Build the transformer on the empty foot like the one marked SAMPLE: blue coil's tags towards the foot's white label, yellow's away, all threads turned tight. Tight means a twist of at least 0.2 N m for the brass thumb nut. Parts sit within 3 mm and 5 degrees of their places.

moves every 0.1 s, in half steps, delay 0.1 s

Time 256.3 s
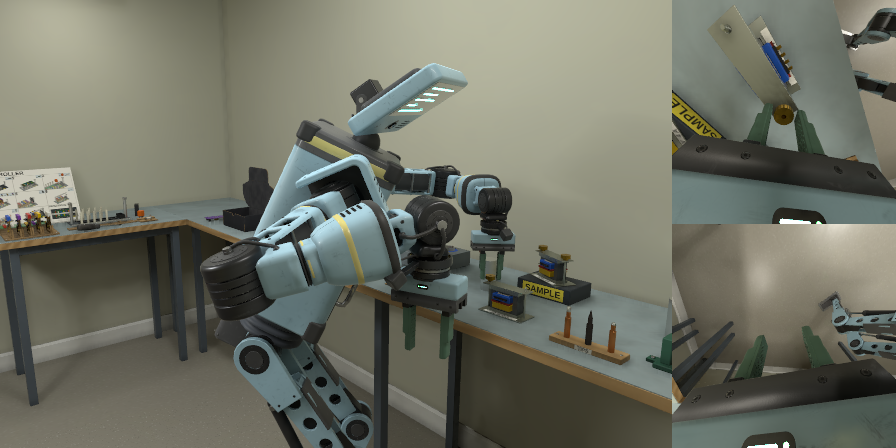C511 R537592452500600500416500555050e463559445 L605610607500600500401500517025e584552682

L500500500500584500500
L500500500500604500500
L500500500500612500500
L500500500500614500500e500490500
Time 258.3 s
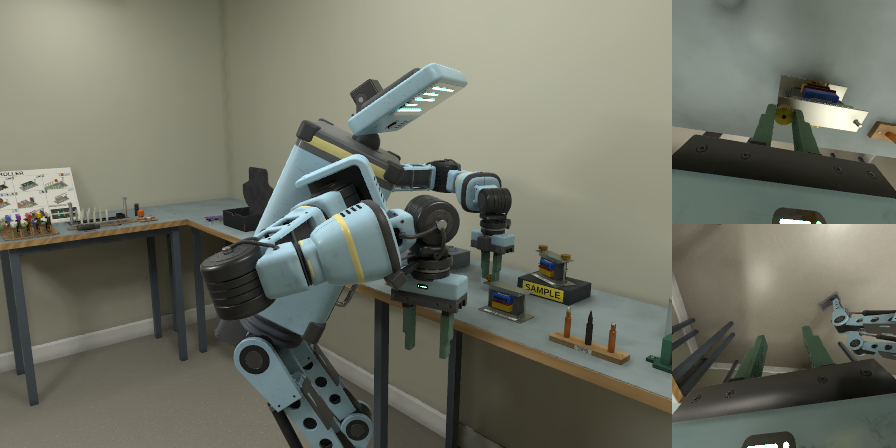C511 R537592452500600500416500555050e463559445 L605610607500600500550500413024e585548682

L500500500501614502500
L500500500501614502500
L500500500500614500500
L500500500500614500500e502492499
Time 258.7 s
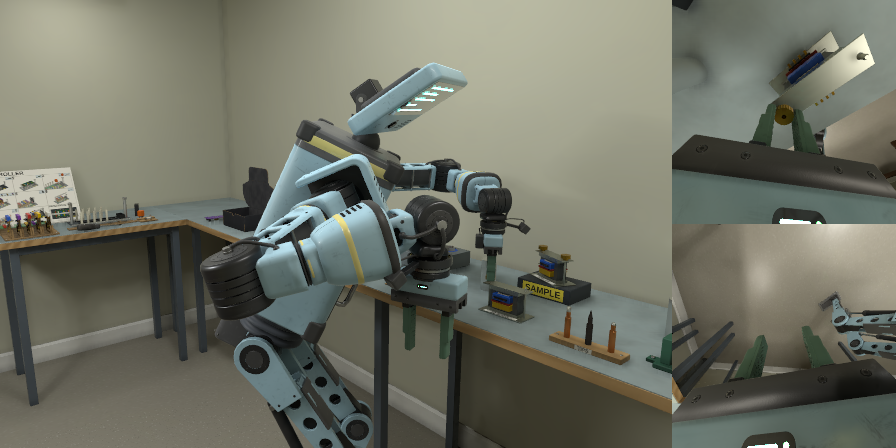C511 R537592452500600500416500555050e463559445 L605610607500600500458500409024e585548681

L500500500500614500500
L500500500500606500500
L500500500500566500500
L500500500500524500500
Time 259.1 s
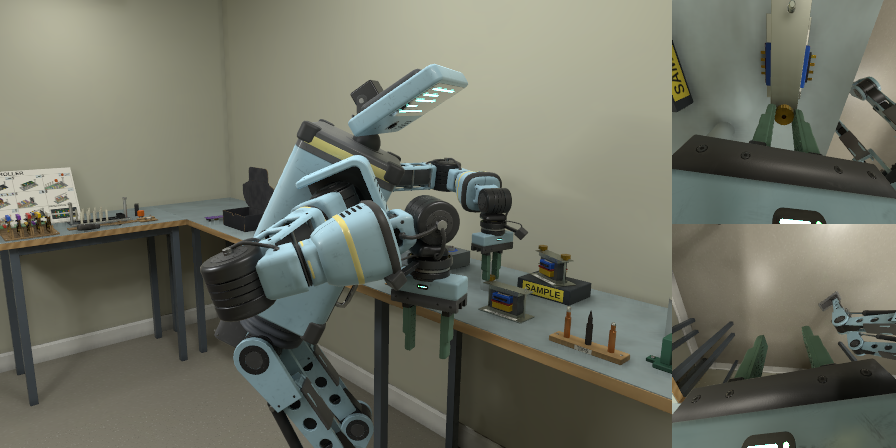C511 R537592452500600500416500555050e463560445 L605610607500600500410500456024e585547681

hold
hold
L500500500500480500510
L500500500500458500509
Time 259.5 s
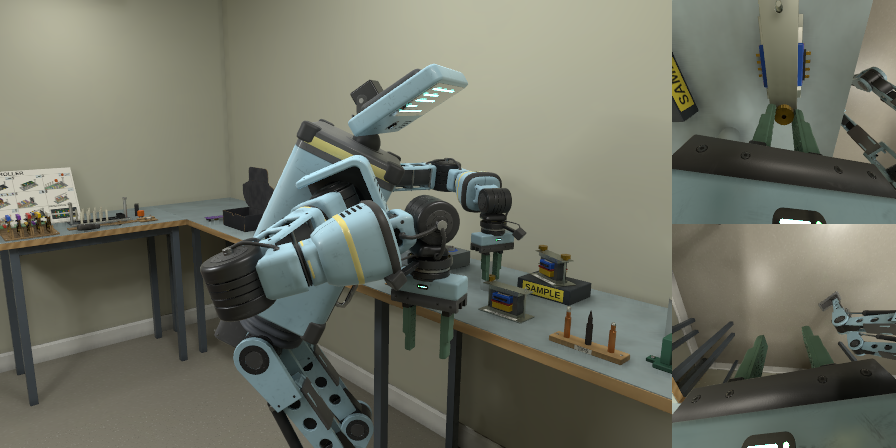C511 R537592452500600500416500555050e463560445 L605610607500600500411500455032e585547681

L500500500500426500500e500496500
L500500500500400500500
L500498500500388500500
L500500500500384500500e500502500
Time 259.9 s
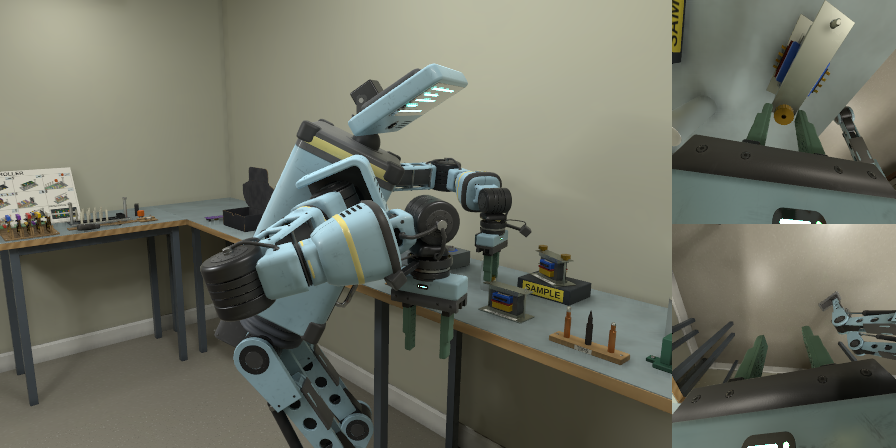C511 R537592452500600500416500555050e463559445 L605610607500600500449500414033e585547681

L500500500500384500500
L500500500500384500500
L500500500500384500500e501500497
L500500500501384502500
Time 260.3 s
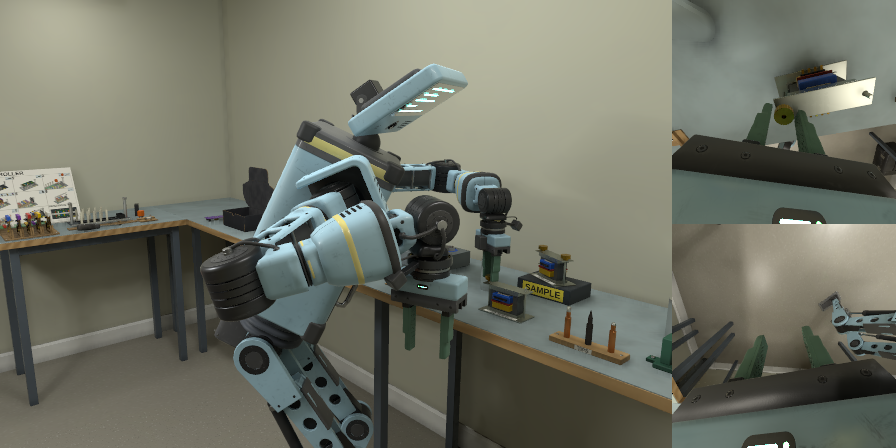C511 R537592452500600500416500555050e463560445 L605610607500600500533500405033e585548682

L500500500501386502500
L500500500500386500500
L500500500502384499500e500500500
L500500500502384499500
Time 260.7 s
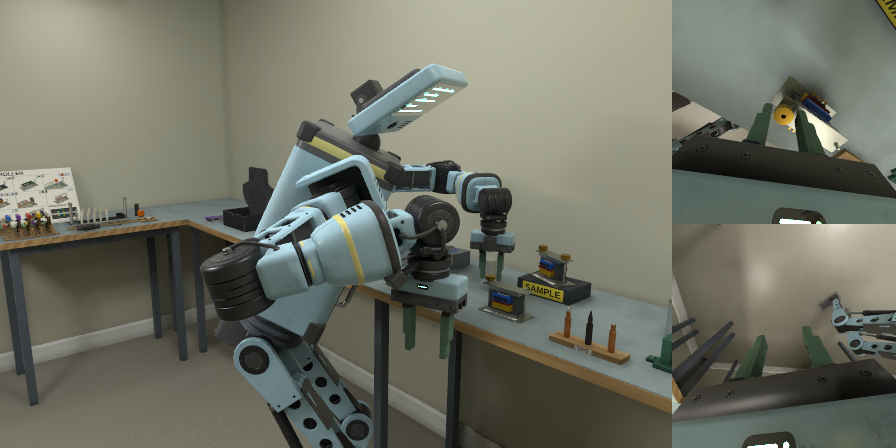C511 R537592452500600500416500555050e463560445 L605610607500600500593500463033e585549682

L500500500500384500500
L500500500500384500500e500500500
L500500500500386500500
L500500500500386500500
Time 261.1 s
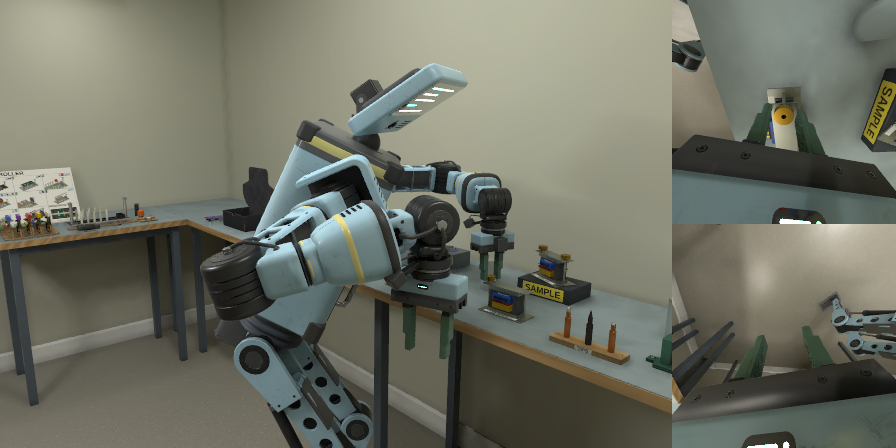C511 R537592452500600500416500555050e463559445 L605610607500600500583500556033e585549681

L498502501500384500500
L500500500500384500500e500500500
L500500500500384500500
L500500500500384500500
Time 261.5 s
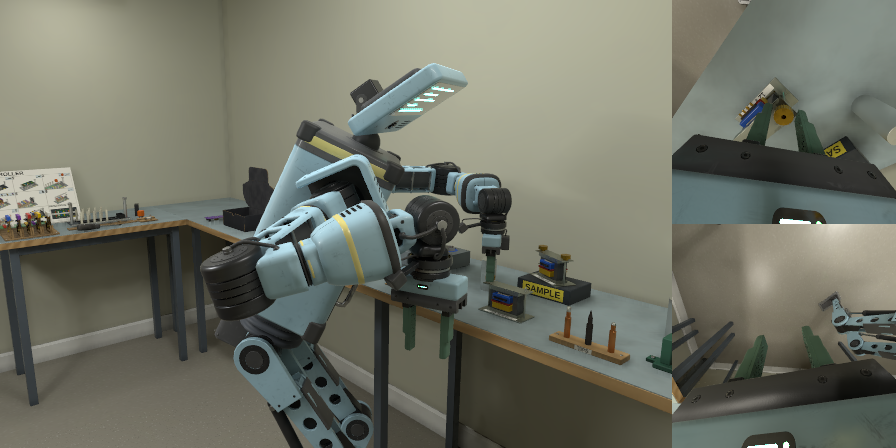C511 R537592452500600500416500555050e463559445 L605610607500600500521500598033e585550682

L500500500500384500500e500504500
L500500500500386500500
L500500500500386500500
L500500500500384500500e499504498
